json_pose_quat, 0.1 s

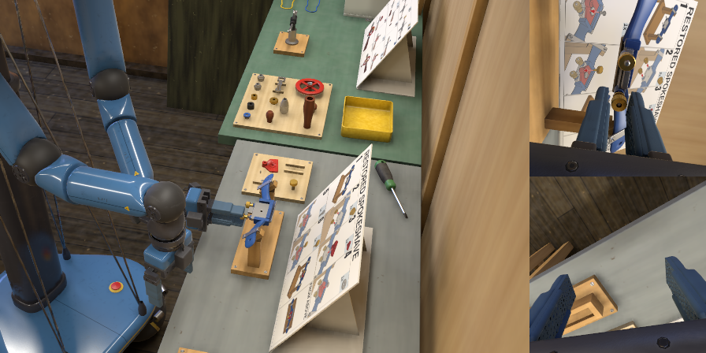R 613 -210 132, 0 0 -100, 0 100 0, 94. L 613 55 102, 95 32 0, 1 -2 100, 21. Base. Camera 1166 -887 1157, -35 68 -65, 87 49 4
{"right": {"position": [0.613, -0.210, 0.132], "rotation": [0.000, 0.000, -1.000, 0.000], "gripper": 0.094}, "left": {"position": [0.613, 0.055, 0.102], "rotation": [0.405, 0.417, 0.572, 0.578], "gripper": 0.021}, "base": [0.000, 0.000, 0.000]}

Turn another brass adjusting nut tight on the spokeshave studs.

{"left": {"position": [0.614, 0.055, 0.102], "rotation": [0.538, 0.261, 0.657, 0.460]}}
